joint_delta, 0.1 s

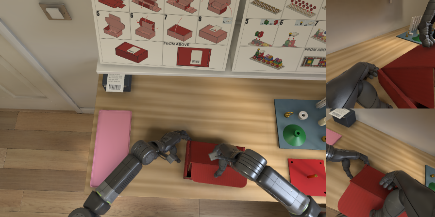R joints 88 11 -63 81 68 -96 67, 530 39 175, -39 21 -90, 92 5 -38, 67, tips 15 5 124, 21 88 125, 4 87 126, -12 88 122, -26 87 110. L joints 68 47 -65 84 92 -46 18, 589 158 49, -17 -52 -83, -95 30 0, 85, tips 15 3 124, 21 -97 126, 4 -97 125, -13 -97 122, -28 -97 106. Torso joints 207. Base. Camera 369 202 1163, 33 6 -94, 16 -99 -1

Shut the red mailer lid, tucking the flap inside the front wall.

R492517479570437521543494t500504500i500497500m500499499r500493500l499496499 L504487498492499494489499t500500500i500500500m500500500r500500500l500500500 B500500500
